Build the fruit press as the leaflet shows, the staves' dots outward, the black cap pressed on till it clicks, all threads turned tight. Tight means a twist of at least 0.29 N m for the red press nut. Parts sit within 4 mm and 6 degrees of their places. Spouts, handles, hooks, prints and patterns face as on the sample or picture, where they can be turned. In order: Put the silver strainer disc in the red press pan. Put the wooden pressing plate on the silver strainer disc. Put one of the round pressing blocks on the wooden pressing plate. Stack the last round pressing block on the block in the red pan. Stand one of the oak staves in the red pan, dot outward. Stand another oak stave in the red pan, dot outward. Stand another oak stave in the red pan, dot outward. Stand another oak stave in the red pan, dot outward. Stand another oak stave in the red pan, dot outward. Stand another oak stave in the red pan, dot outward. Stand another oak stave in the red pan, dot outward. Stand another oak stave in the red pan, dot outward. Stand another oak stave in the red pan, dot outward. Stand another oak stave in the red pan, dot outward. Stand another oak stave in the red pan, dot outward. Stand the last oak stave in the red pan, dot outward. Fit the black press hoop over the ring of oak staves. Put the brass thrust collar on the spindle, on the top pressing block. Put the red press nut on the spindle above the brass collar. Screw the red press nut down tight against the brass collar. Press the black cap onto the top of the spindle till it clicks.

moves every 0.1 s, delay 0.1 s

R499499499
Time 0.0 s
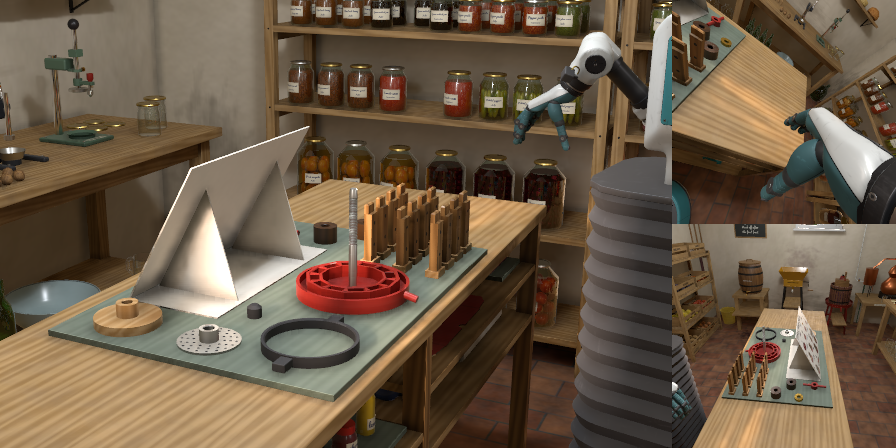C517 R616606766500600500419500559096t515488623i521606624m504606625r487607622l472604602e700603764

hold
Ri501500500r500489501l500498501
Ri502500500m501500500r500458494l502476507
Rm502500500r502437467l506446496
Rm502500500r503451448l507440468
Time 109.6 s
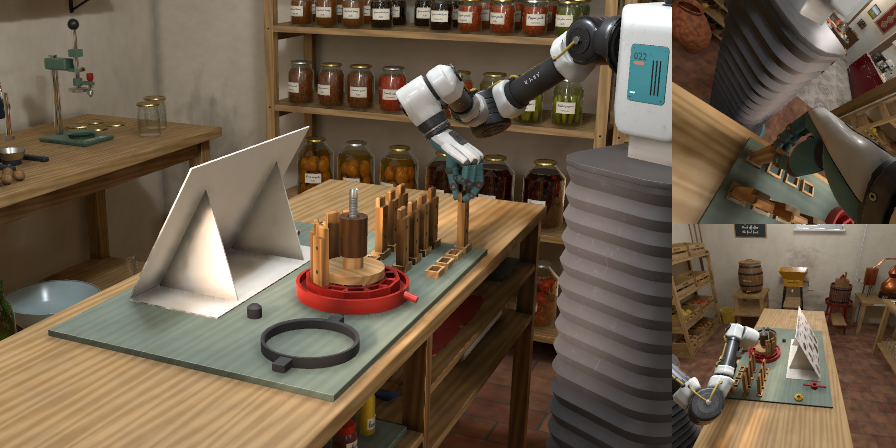C517 R567624719500600500590500456006t515534625i524555626m506555626r490541565l478539559e589593788

Rt501512496i499495498m500496498l501501497
R500499499r500500497
R500497499t501510497r500500497l500500498
R500493499m499495498r500500497l500500498
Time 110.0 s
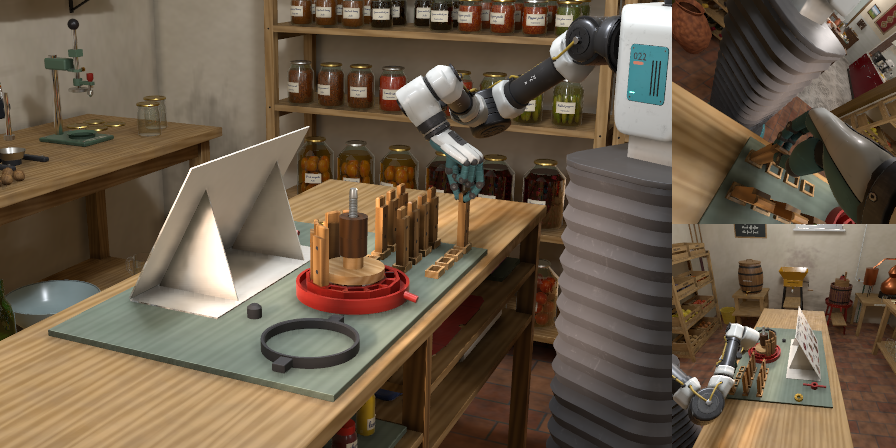C517 R567624719500600500590500456005t515536624i524556626m507556625r490541562l479540556e589593788

R501487499
R500480498500502500500r500501497l500501498
R499475495500505500500
R496471491500510500500
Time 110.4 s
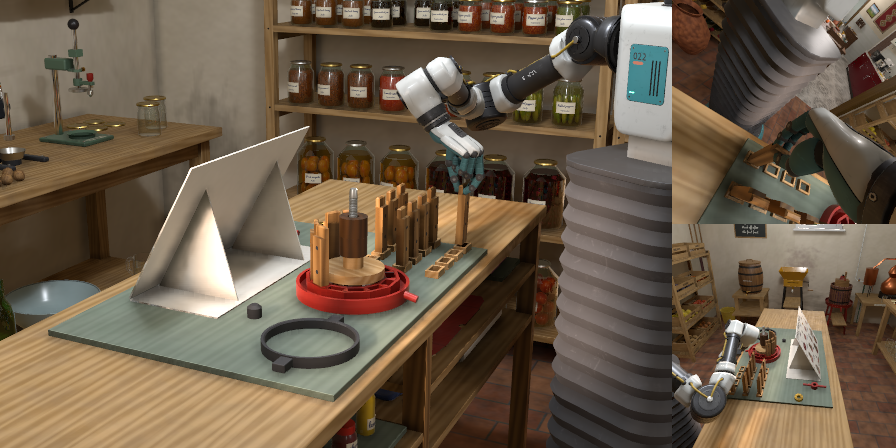C517 R567619719500600500589500455005t515536625i524556626m506556625r490541558l479541553e587589789

R493469487500517500500r499501498l500501498
R490467483500522500500
R487467479499526500500
R485467476499528500500
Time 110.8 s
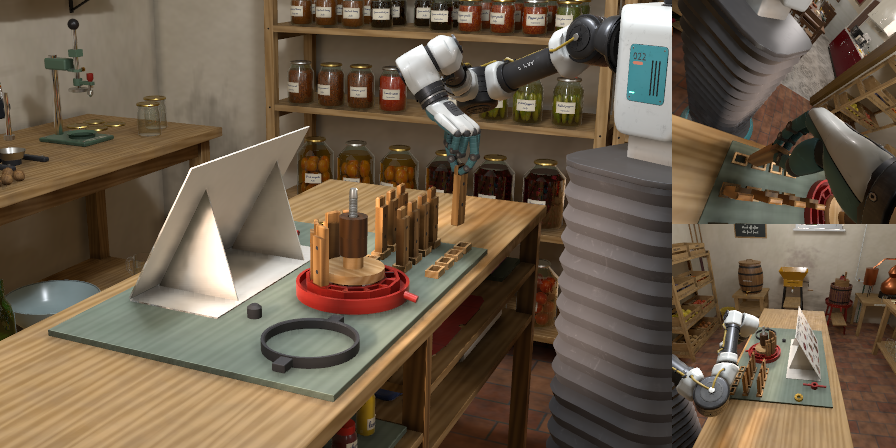C517 R563607714500600501576500435005t515536625i524556626m506556625r490542556l478542551e582580792

R484468476499528500500
R483469478499528500500
R481470480499528500500
R478472482500529500500
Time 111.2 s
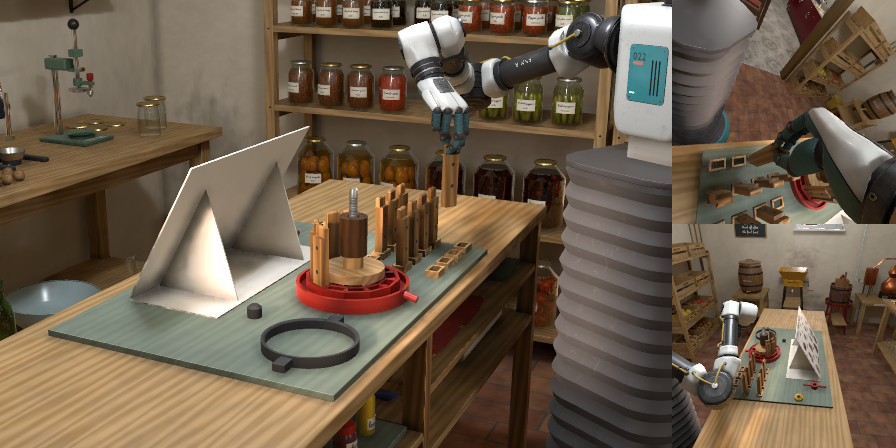C517 R557594706500600499545499411005t515536625i524556626m506556625r490542556l478542551e579578789

R476476484499528500500
R472481485499528500500
R469485487499528500500
R466490488500529500500
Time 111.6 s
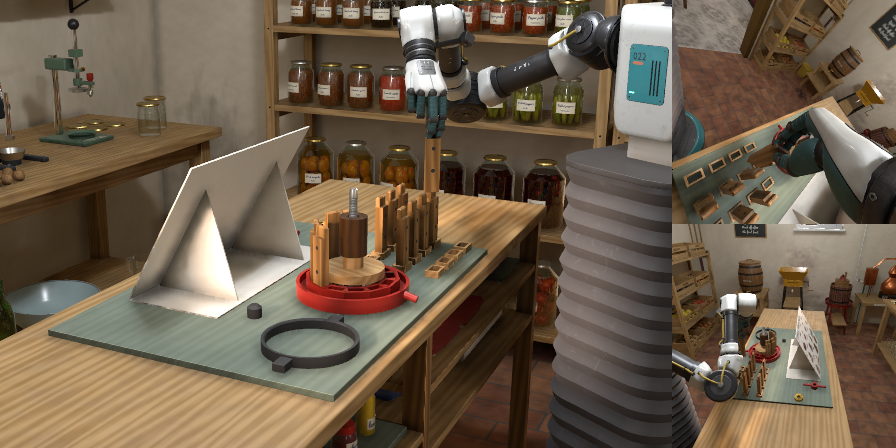C517 R546586700500600498508498400005t515536625i524556626m506556625r490542556l478542551e575583781

R465495490500528501500
R464501490500528501500
R464505490500528501500
R465509489501528501500
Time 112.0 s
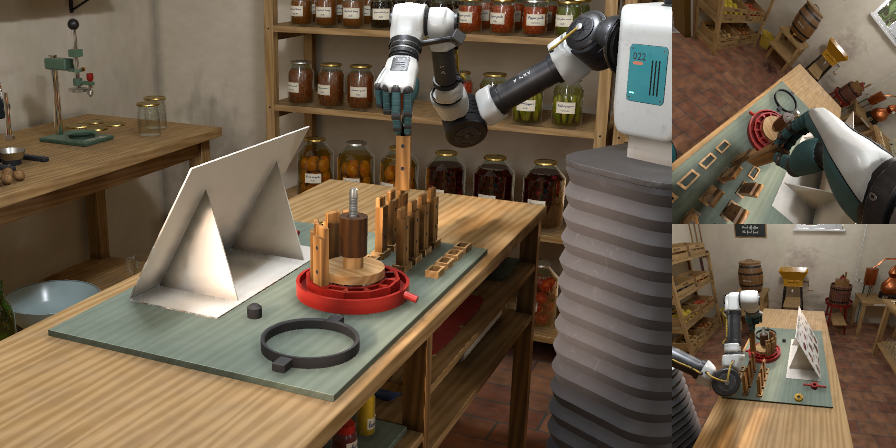C517 R532585696500600497469497405005t515536625i524556626m506556625r490542556l478542551e572593765

R466511489501529501500
R467514488501529501500
R468516489501528501500
R469517489501528501500
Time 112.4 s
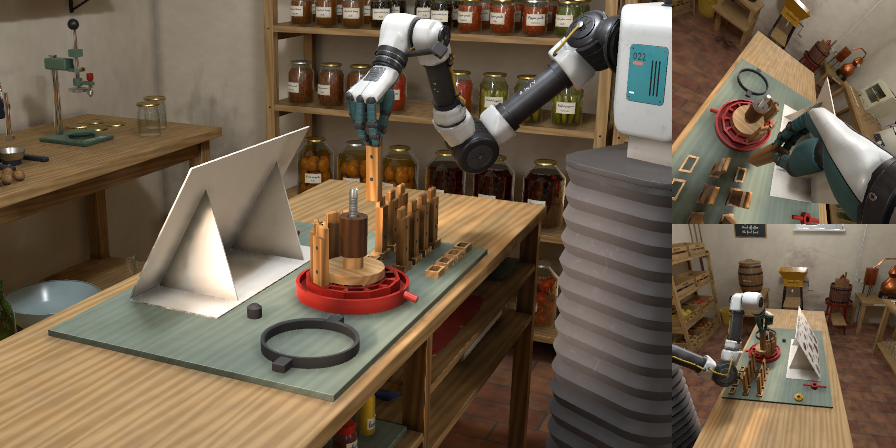C517 R517590691499600497435497424005t515536625i524556626m506556625r490542556l478542551e574602742

R470516489501528501500
R470516488501528502500
R471516487501528502500
R471517486501528502500
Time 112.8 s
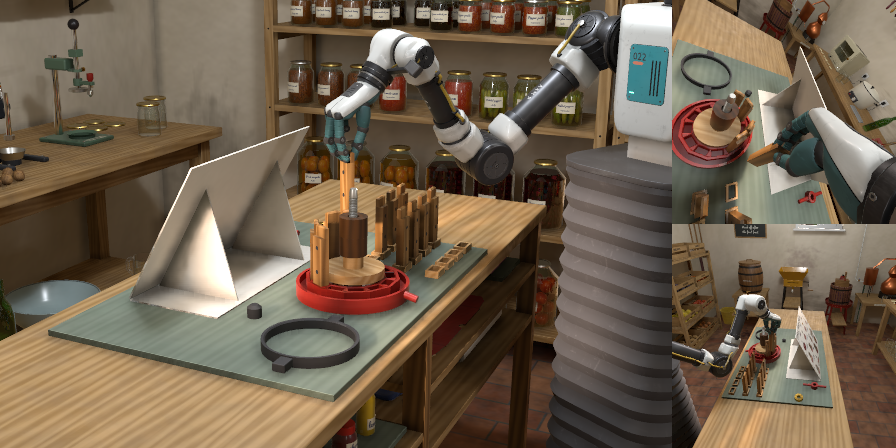C517 R504596687498600498411497455005t515536624i524556626m506556625r490542556l478542551e578604723

R472516485501528501500
R473517483501529501500
R476516480501528501500
R479516476501528501500
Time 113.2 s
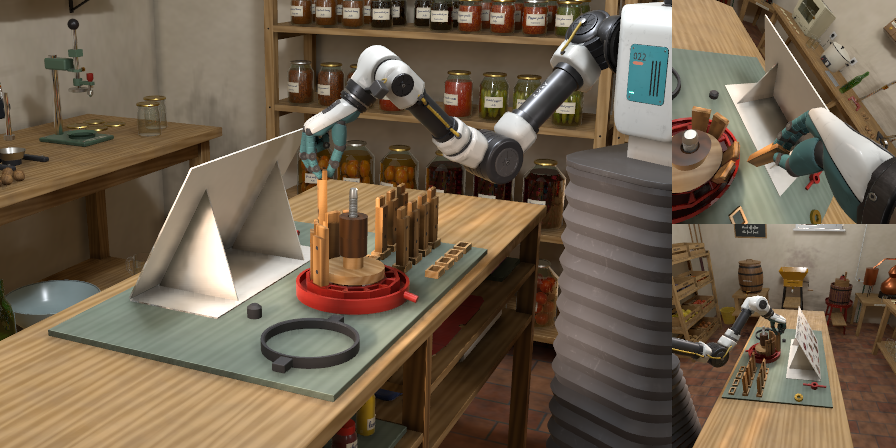C517 R493603680497600499400497492005t515536624i524556626m506556625r490542556l478542551e580601709

R484515473501528502500
R489513471501527502500
R494511472501524501500
R498507478500518501500
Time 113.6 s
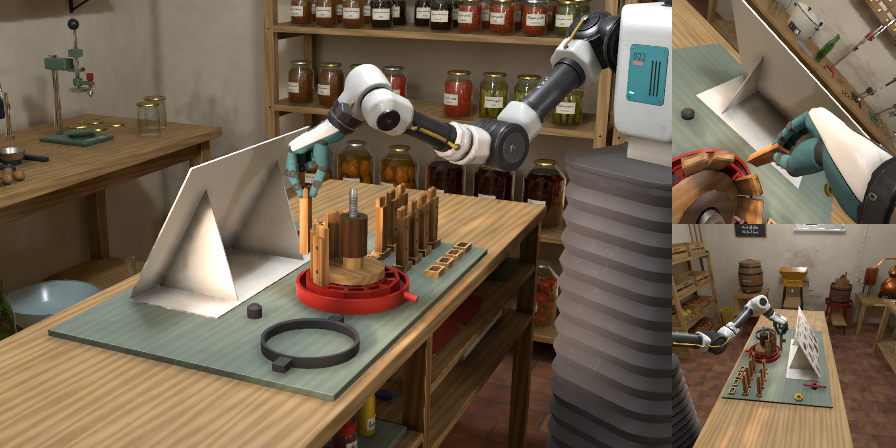C517 R486609670496600502404496529005t515536624i524556626m506556625r490542556l478542551e580592696

R501505486500512501500
R502502492500507501500
hold
hold
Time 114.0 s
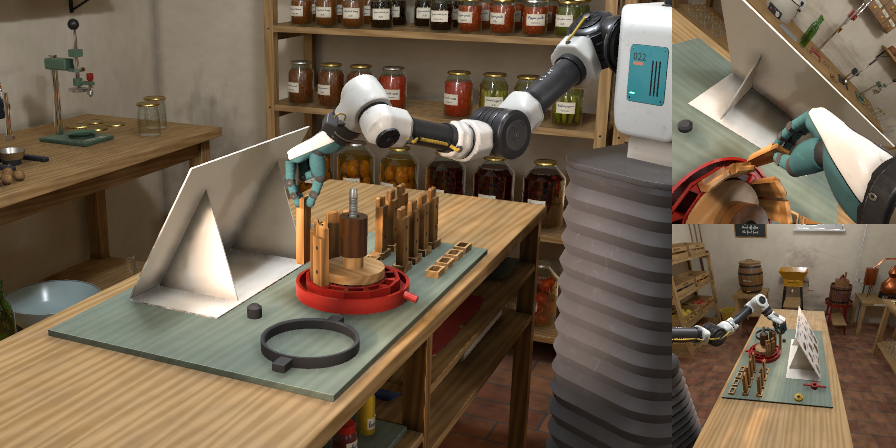C517 R486612664496600502410495544005t515536624i524556626m506556625r490542556l478542551e579585690

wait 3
R502498500
R502498501
hold
hold
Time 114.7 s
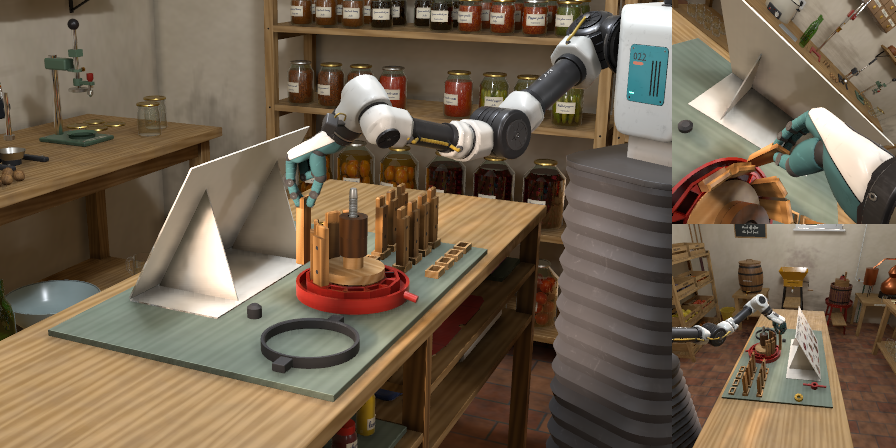C517 R486612664496600502410495544005t515536624i524556626m506556625r490542556l478542551e579585690

hold
R504497499
R508497497500501500500
R514496494
R517496492500501500500
R517499493500501500500
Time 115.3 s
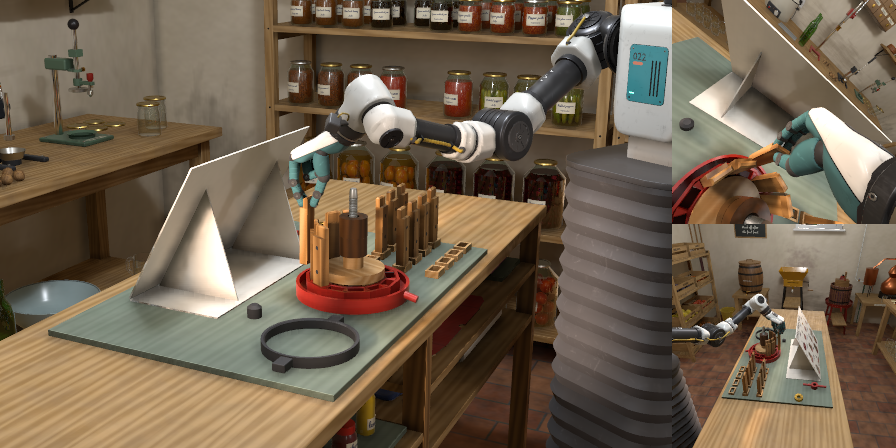C517 R488611664496600502411495545005t515536624i524556626m506556625r490542556l478542551e581586689

R514503494500502500500
R509508497
R505512499
R502515500
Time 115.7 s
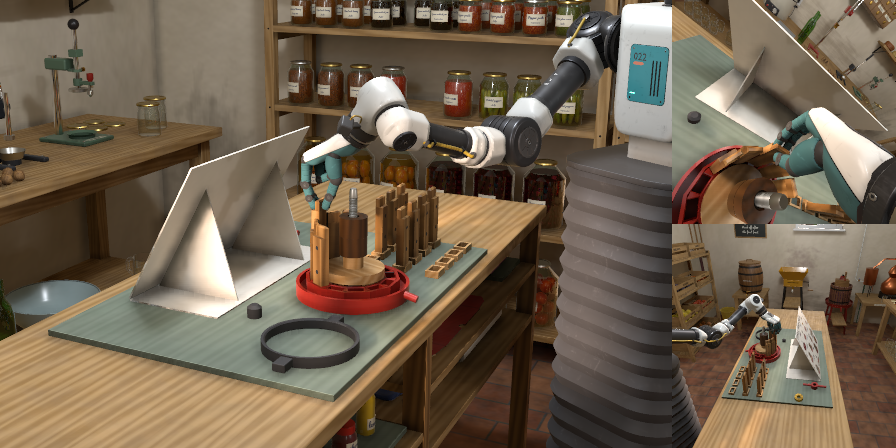C517 R494613661496600502412495546005t515536624i524556626m506556625r490542556l478542551e584589688

R500513500
R500511500
R501506500
hold
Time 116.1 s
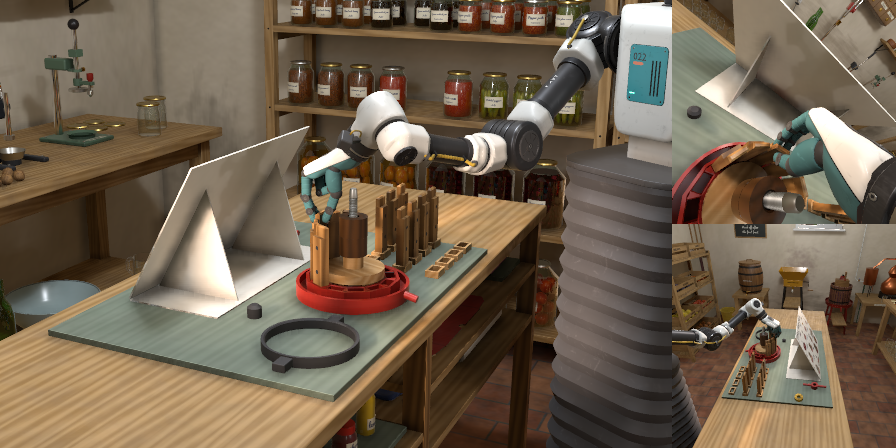C517 R493619661496600502412495546005t515536624i524556626m506556625r490542556l478542551e585591689

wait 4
Rt501505499i499497499m500498500
R501497500t499500500i500499500m500499500
R501494500t500498500i500502500m500502500
R502490501t500496500i500504500m500504500
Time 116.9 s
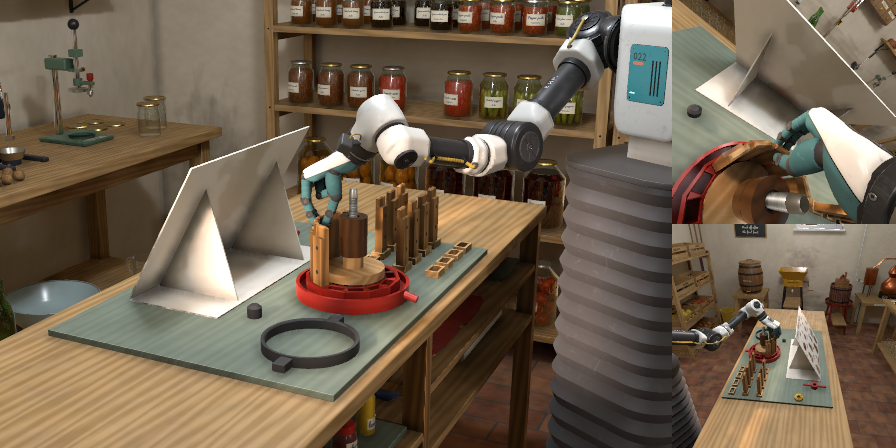C517 R493620661496600502411495546006t515535625i524556626m506556626r490542556l478542551e585591689

R503482505500498501500t500495499i500507499m500506499r500499502l500499501
R503478512500497502500t500497500i500505500r501497503l500500503
R504478528500495503500t500499500m500502500r500499506l500499504
R505481543500493504500r500500504l501497504
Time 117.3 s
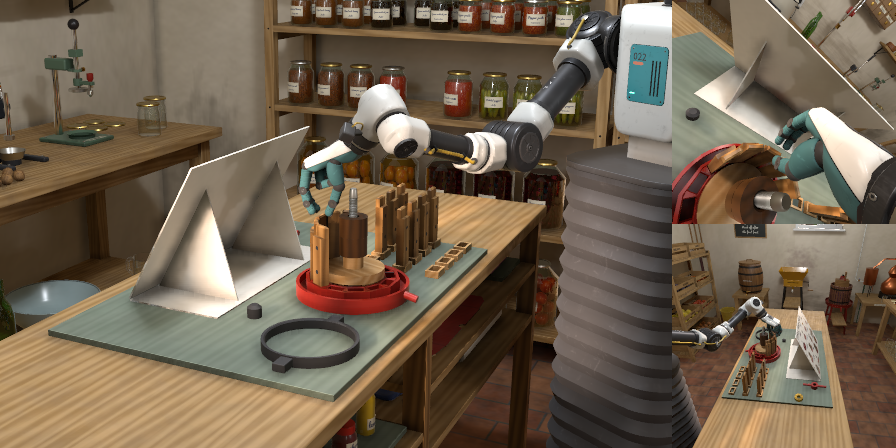C517 R494614663495600502411494544017t515531624i524562625m506562625r490541558l478541552e585592690

R507487555499492505500t500501500r500499503l501498505
R507491558499492505500i500499500r500500502
R507494559499492505500r500500502
R506494554499493504500r500500502l500500501
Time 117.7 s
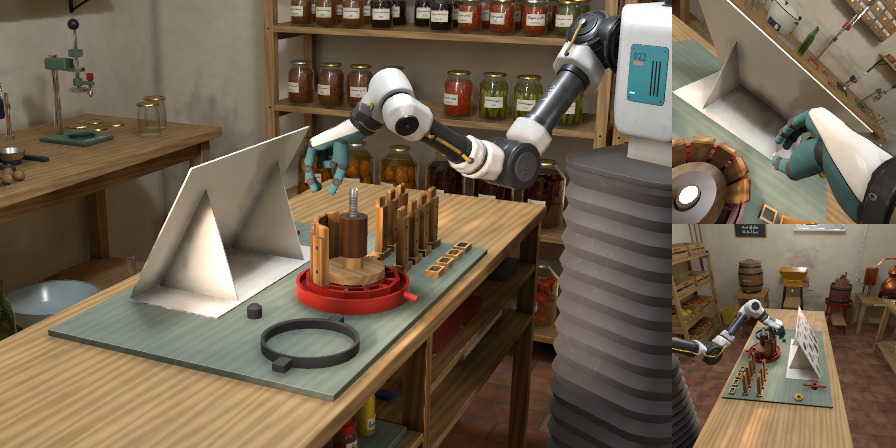C517 R495609683488599500407489535017t515531625i524563626m506562626r490540563l479539558e587604703

R505495541500494503500r500500502
R504495527500496502500
R503497512
hold
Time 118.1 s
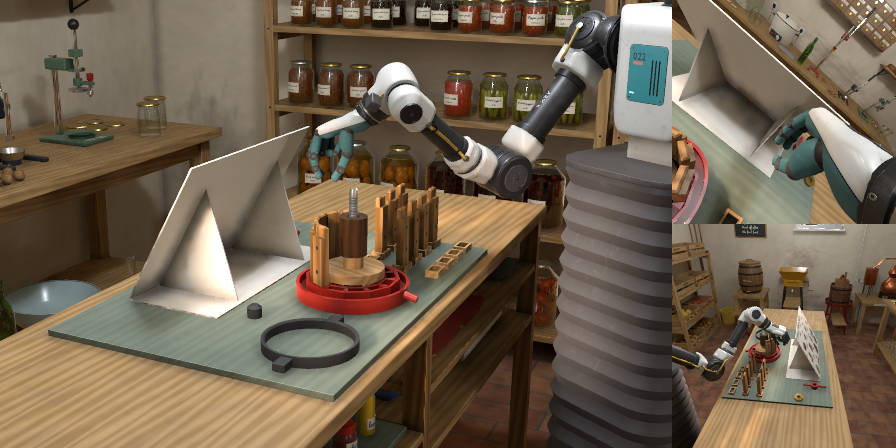C517 R496608700484599498405485527016t515531625i524562626m506562626r490540565l478539559e587611720

Rr500500501
hold
hold
B500501499
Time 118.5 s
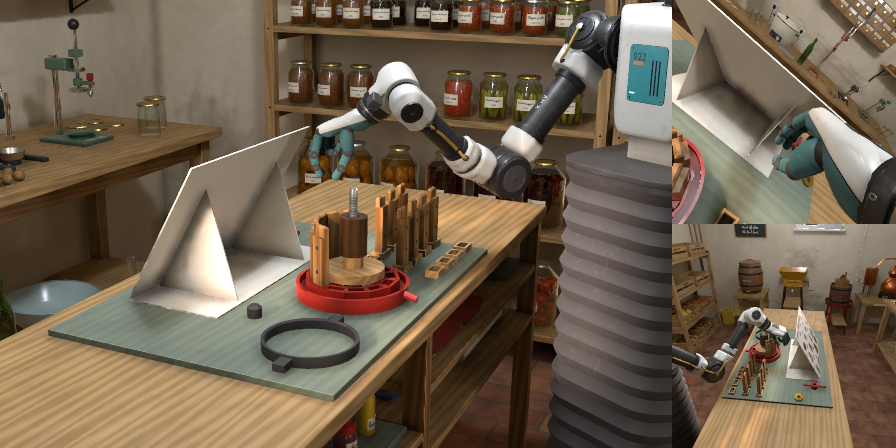C517 R496608701484599498405485527016t515531625i524562626m506562626r490540566l478539559e587612721

B502506496
B505513491
B507521486
B509527481
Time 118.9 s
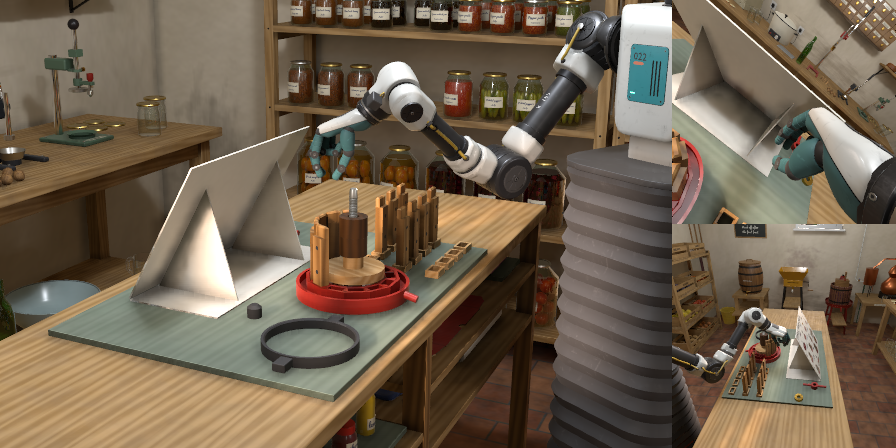C517 R497608702484599498405485528016t515531625i524562626m506562626r490540566l478539559e588612719

B512534477
B515540473
B517546469
B518550465
